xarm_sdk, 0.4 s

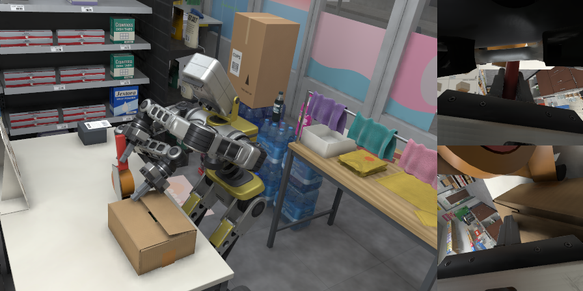R 462 80 120, 83 3 -56, -56 16 -82, 0. L 448 -47 210, 63 14 -77, 9 97 24, 22. Base. Camera 1046 1094 956, -61 -65 -46, -77 63 12
right.set_servo_cartesian([461.8, 80.4, 119.6, -124.5, 8.4, -93.9])
right.set_gripper_position(0)
left.set_servo_cartesian([447.9, -46.6, 209.5, 162.4, 36.3, 164.0])
left.set_gripper_position(169)
base.move(0.0, 0.0, 0.0)

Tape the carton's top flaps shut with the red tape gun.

right.set_servo_cartesian([461.0, 80.0, 115.8, -125.0, 8.2, -94.0])
left.set_servo_cartesian([446.2, -43.4, 222.2, 162.3, 36.3, 163.8])
left.set_gripper_position(0)
base.move(0.0, 0.1, 0.0)
